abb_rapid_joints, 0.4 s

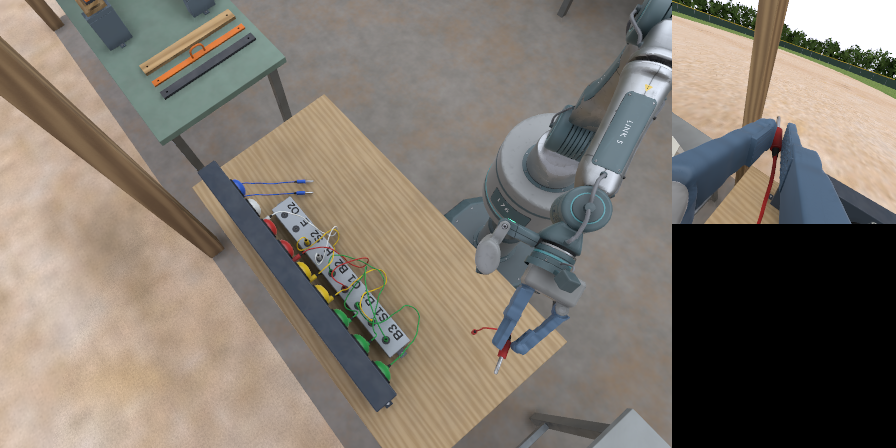R joints -22 -1 107 -92 2 -88, 630 230 627, 91 32 -28, 33 -94 1, 11. Torso joints 232. Base. Camera 836 157 1382, -15 -33 -93, -78 61 -9
MoveAbsJ [-21.9,-1.1,107.4,-91.6,2.5,-88.3], vmax, fine, tool0;
g_MoveTo 11.4;
Set_torso [232.1];
Set_base [0.0,0.0,0.0];

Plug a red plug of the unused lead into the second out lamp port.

MoveAbsJ [-20.6,-2.3,102.1,-92.8,-0.9,-88.3], vmax, fine, tool0;
g_MoveTo 0.1;
Set_base [0.1,0.0,0.0];
